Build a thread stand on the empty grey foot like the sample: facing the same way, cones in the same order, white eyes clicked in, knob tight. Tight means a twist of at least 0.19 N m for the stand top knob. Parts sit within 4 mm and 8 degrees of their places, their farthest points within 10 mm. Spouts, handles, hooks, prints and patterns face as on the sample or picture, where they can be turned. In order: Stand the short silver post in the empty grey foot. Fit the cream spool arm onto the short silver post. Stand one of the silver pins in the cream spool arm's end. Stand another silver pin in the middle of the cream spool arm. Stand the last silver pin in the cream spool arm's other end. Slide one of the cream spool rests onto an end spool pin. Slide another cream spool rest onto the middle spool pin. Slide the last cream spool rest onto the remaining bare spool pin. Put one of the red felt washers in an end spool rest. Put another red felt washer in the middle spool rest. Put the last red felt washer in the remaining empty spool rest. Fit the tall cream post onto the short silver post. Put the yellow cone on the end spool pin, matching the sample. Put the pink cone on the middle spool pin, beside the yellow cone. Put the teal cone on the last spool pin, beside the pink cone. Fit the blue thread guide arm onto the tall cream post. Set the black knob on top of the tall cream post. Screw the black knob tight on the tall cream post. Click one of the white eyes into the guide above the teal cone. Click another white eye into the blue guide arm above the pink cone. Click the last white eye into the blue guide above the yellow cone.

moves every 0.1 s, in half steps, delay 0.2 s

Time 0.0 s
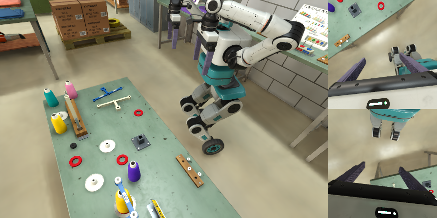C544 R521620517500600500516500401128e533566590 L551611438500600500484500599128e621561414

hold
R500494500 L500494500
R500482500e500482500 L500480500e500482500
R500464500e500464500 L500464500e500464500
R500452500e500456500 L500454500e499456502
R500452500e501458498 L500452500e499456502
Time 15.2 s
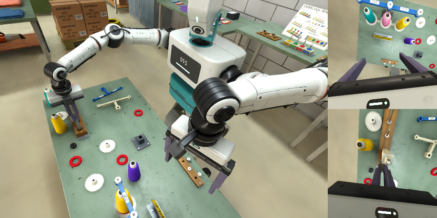C544 R405663394500600500582500557010e449585455 L525617306500600500421500562128e597550328

R563466489501462498500
R570478488500462500500
R572486489500462500500
R572488489501462498500
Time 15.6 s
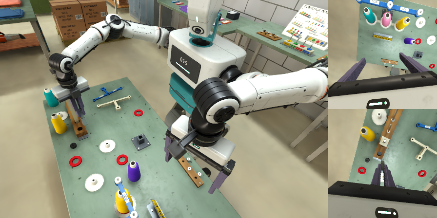C544 R418655393500600500564500577010e449576460 L525617306500600500421500562128e597550328

R573492487501462498500
R573494487501462498500
R573496487498462499500
R573498487498462499500
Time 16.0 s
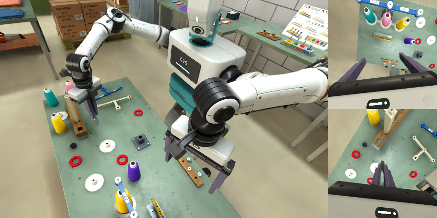C544 R434653390500600500538500592010e450572462 L525617306500600500421500562128e597550328

R574498488501460498500
R574500488501460498500
R572502489500462500500
R572504489500462500500
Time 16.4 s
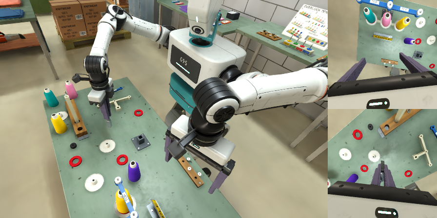C544 R450653388500600500509500600010e452570461 L525617306500600500421500562128e597550328

R573504487501462498500
R573506487501462498500
R573510487500462500500
R572514489500462500500
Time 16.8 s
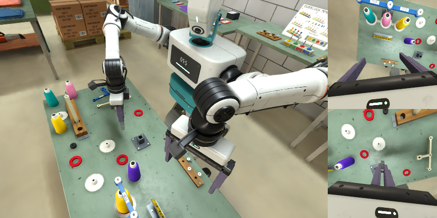C544 R466654385500600500480500598010e454569457 L525617306500600500421500562128e597550328

R567522489499462497500
R558528490499466497500
R537530494500476500500
R517526496500484500500
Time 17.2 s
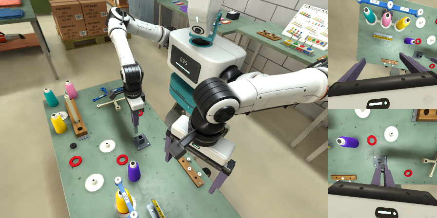C544 R481659383500600500453500588010e456571451 L525617306500600500421500562128e597550328

R504516500
hold
hold
hold
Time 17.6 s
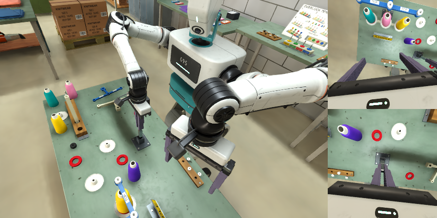C544 R483663383500600500447500585010e456573449 L525617306500600500421500562128e597550328

hold
R498504499
R498510499500498500500
R500514500
R500516500
R500522500
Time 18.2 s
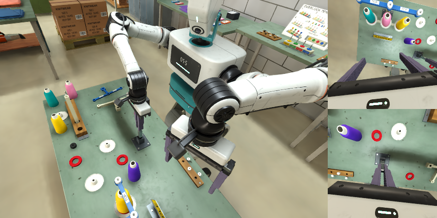C544 R483664382500600500446500584010e456573449 L525617306500600500421500562128e597550328

R500528500
R500534500
R500540500
R499536502
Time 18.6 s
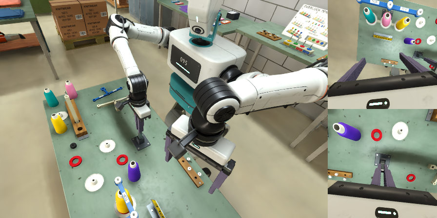C544 R483668382500600500446500584010e456576448 L525616306500600500421500562128e597550328

R499528502
R500524500 L500500500
R500522500
R499522502
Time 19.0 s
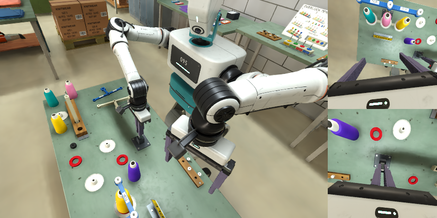C544 R483674382500600500446500584010e456579446 L525617306500600500421500562128e597550328

R497526501
hold
hold
R497520501
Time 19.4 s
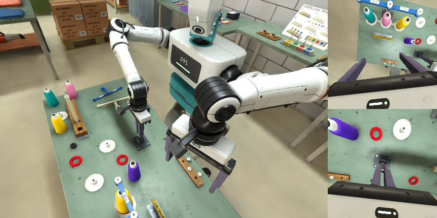C544 R483674382500600500446500584010e456579446 L525616306500600500421500562128e597550328

R497512501
R497506501
R499500502500500500515
hold
hold
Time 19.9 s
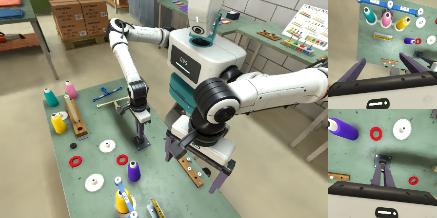C544 R483674382500600500446500584010e455579446 L525617306500600500421500562128e597550328

hold
hold
hold
hold
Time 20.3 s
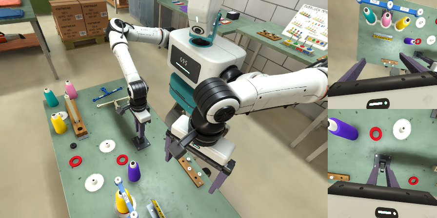C544 R483674383500600500446500584025e455578447 L525617306500600500421500562128e597550328

hold
R501480498
R499458497
R498444499500498500500e505468513
R496440505500492500500e506464516
R487448521500480500500e494474530
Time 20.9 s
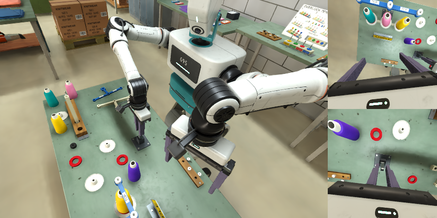C544 R483668382500600500446500584025e456574448 L525617306500600500421500562128e597550328

R477462538500468500500
R468482551500462500500
R463498556500462500500
R463508558502462501500
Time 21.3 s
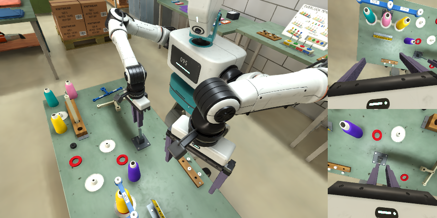C544 R479658388500600500432500573025e453570458 L525617306500600500421500562128e597550328

R463514558502462501521
R463518556500464500500
R463520556500464500500
R463522556503462499500
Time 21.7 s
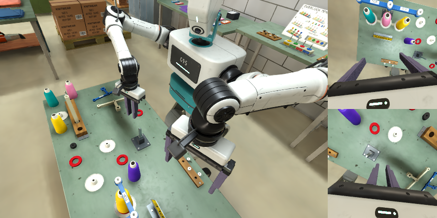C544 R471660401500600499414500551029e447573472 L525617306500600500421500562128e597550328

R463522556502462501500
R464522554500462500500
R466524555500462500500
R466526555502462501500e498512558
